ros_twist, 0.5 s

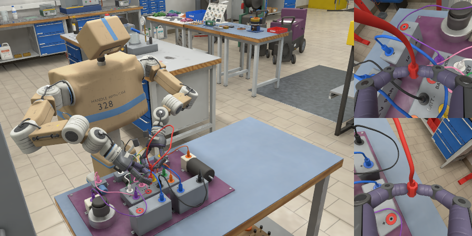R 607 -237 236, 63 44 -64, 72 -63 27, 9, tips 0 -14 130, 0 11 130. L 466 -125 156, 39 -67 -63, -92 -30 -25, 9, tips 0 14 130, 0 -12 131. Base. Camera 1305 -797 906, -64 63 -44, 72 69 -4

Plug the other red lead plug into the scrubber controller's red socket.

right_twist: {linear: {x: -0.051, y: -0.020, z: -0.127}, angular: {x: 0.55, y: 0.09, z: -0.23}}
right_gripper: {position: 0.000}
right_thumb: {thumb_x: 0.000, thumb_y: 0.002, thumb_z: -0.002}
right_index: {index_x: 0.000, index_y: 0.000, index_z: 0.000}
left_twist: {linear: {x: -0.010, y: -0.034, z: -0.082}, angular: {x: -0.44, y: 0.26, z: 0.30}}
left_gripper: {position: 0.000}
left_thumb: {thumb_x: 0.000, thumb_y: -0.004, thumb_z: -0.003}
left_index: {index_x: 0.000, index_y: 0.004, index_z: -0.003}
cmd_vel: {linear: {x: 0.000, y: 0.000}, angular: {z: 0.000}}
